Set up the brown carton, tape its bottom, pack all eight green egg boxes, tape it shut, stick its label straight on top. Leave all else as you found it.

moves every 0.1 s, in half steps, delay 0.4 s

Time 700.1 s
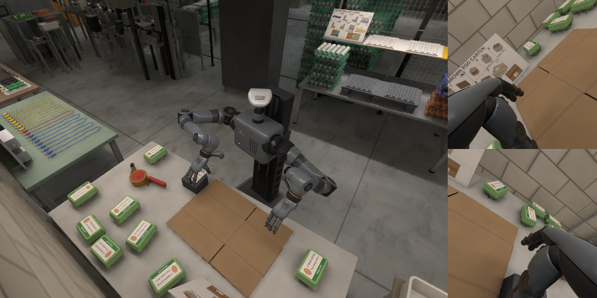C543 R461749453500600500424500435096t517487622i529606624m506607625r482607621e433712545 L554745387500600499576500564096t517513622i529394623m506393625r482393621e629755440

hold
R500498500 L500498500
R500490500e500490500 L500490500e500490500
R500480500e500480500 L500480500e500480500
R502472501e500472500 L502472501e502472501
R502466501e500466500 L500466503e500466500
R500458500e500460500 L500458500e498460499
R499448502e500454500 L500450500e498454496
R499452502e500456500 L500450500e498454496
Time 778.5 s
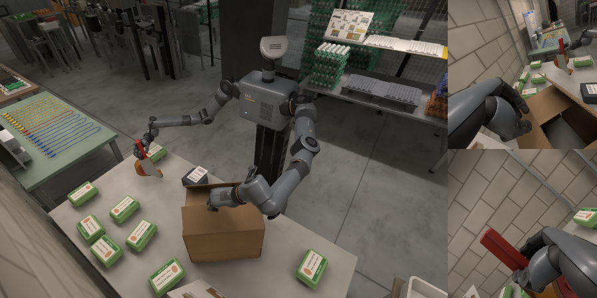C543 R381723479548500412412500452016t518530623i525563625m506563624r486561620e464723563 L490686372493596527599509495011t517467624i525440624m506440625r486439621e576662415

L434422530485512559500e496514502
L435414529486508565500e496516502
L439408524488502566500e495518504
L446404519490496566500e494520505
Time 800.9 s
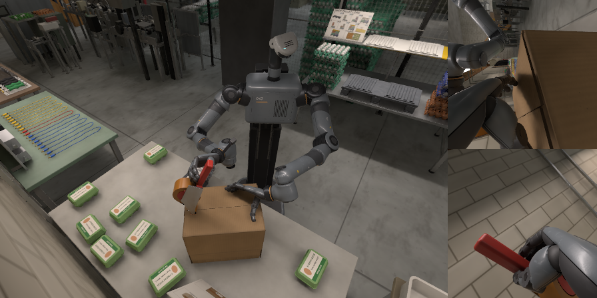C543 R476665383499508400405469498016t515529624i525561624m506563624r486565621e456707497 L509716387431561461554507416096t517537606i532370606m506369608r479369604e613687447

R522508491e507500490
R546510492e517504480 L507526490
R558510493498498499500e525510477 L523502493
R556510495t506527490i499489496r501492497e527512478 L546474492
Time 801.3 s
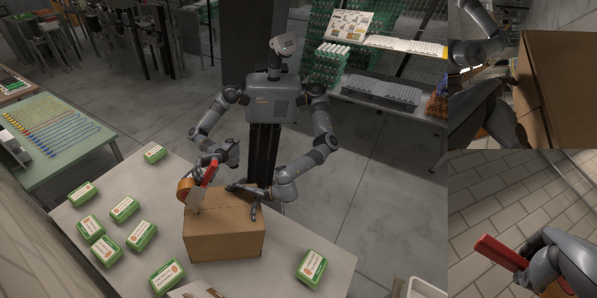C543 R479666383499508400405469498016t515529624i525561624m506563624r486565621e457708496 L509716387431561461554507416096t517537606i532370606m506369608r479369604e613687447

R558508496e530510477 L569452492500488500500t509500500
R563504500e534508475 L582438497500478503500t501501500i501495497
R562504504498500496500t509528490i500491497r501492497e534508475 L588434499500476503500t492501500i501492495
R556506505 L585434494500476500500t490501499
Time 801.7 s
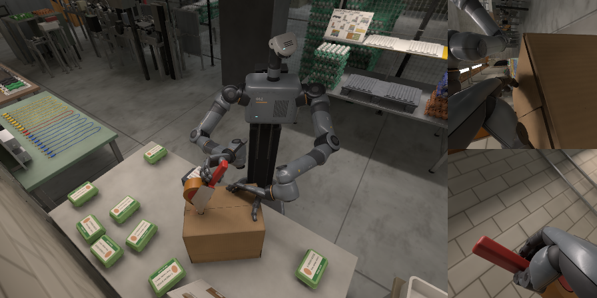C543 R488667383500507400405468498016t513529624i525560623m506564624r486567622e460709493 L512715387432562461554506416096t522536607i531376611m506369608r479369604e615687447

R552508501 L577434488500478500500t492500499i500496497
R550508500 L575434484500480500500e565470517
R553506500 L577434481500480500500e560466518
R556504499t510528490r500493498 L579430479500480500500t499500500e551468519
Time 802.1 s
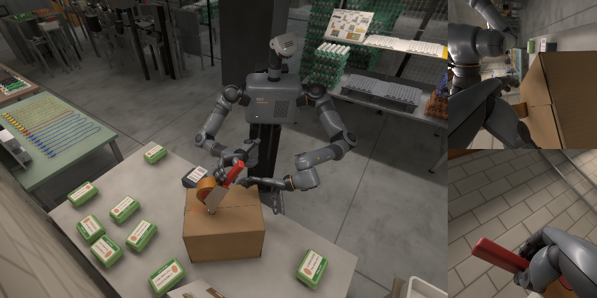C543 R502667384500506400405468498016t514529624i525560623m506564624r486567621e466710487 L531702386438562451566507425096t523537607i532373608m506369608r479369604e634685449

R557506501 L579430479502480501500e545464517
R557506501 L577430478500480500500
R558506499 L577428478500482500500
R557506501e541498479 L577430478500482500500
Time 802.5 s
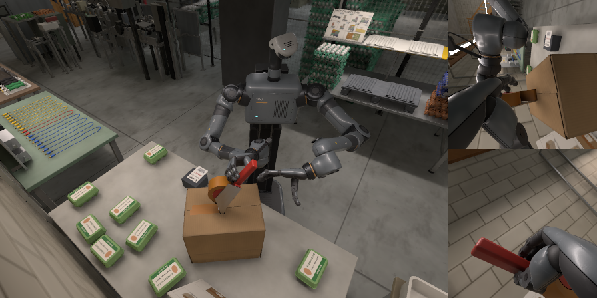C543 R513667385500506400405467498016t514529624i525560623m506564624r486568621e474712483 L547687382447562442577507437096t518537606i532370606m506369608r479369604e649679453

R556506499 L575432477500480500500
R556506499 L575430477500480500500
R556506499t511528489 L575428477500482500500
R554506501 L574430478500482500500
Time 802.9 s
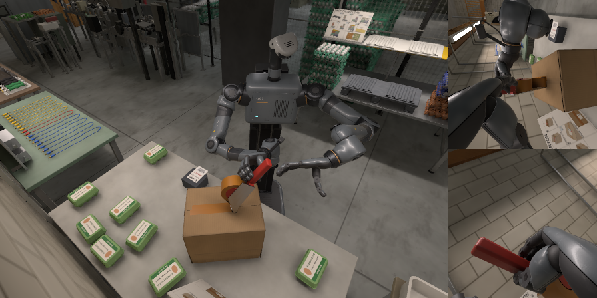C543 R525667385500506400405467498016t514529624i525560623m506564624r486568621e482712478 L565672378456562435586507449096t517537606i532370606m506369608r479369604e658672458

R554506501 L574432478500480500500
R556506499e542492484 L574432478500480500500e515460514
R556506499 L563446483500484500500
R556506499500500497500 L547460488500488500500
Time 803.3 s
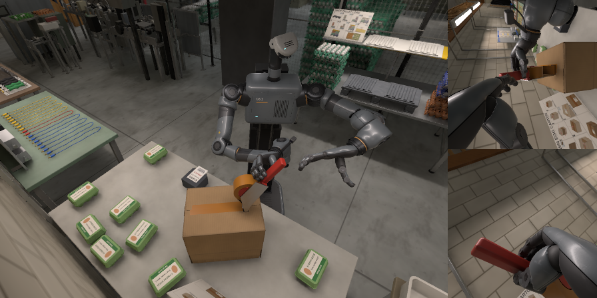C543 R538667386500506400406467498016t514529624i525560623m506564624r486568621e491711474 L582656373466562429592507462096t517537606i532370606m506369608r479369604e663665461

R553514500500498510500 L523480493
R550520500500500523500t511528490m500490497r500493497 L505494496500496500500
R550518500498500529500t506526490i499485495m500491497r500499500
R549514502497500533500t497525491i499482494m500497499r500501501 L499500502500500500500
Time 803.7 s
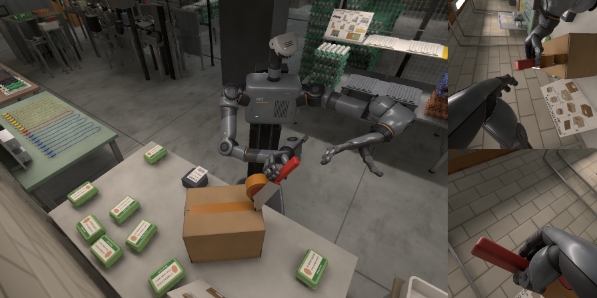C543 R550667387500506400406467498016t515529623i525560624m506564624r486568621e500709470 L597643369475562425596507474096t517537606i532370606m506369608r479369604e666657464

R548514506497498533500 L498498503
R548514506499498534500t496525491m500496498r500499500e507484488
R549516505498500536500e510482487
R549518502498500536500t496525491r500499500e513486490 L502500501
